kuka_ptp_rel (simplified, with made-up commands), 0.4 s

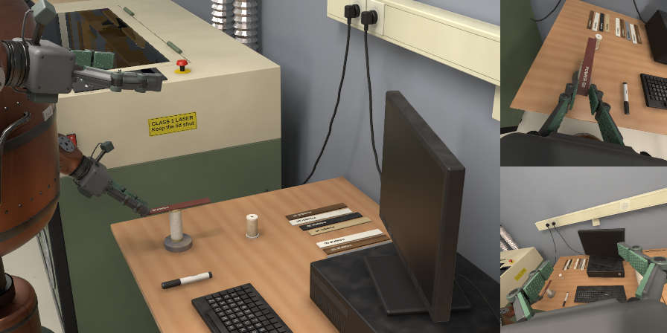R joints 32 59 0 128 -90 55 0, 474 -103 681, 54 81 -25, 83 -56 -2, 138. L joints -46 52 -40 125 -50 -66 -67, 169 424 140, 56 45 -70, 63 -78 0, 26. Torso joints 545. Camera 983 -1059 994, -29 86 -41, 95 31 -3

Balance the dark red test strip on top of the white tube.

L: PTP_REL {A1 -0.01, A2 -0.05, A3 -0.02, A4 -0.03, A5 -0.15, A6 -0.01, A7 0.05}
L: GRIP(62.1)
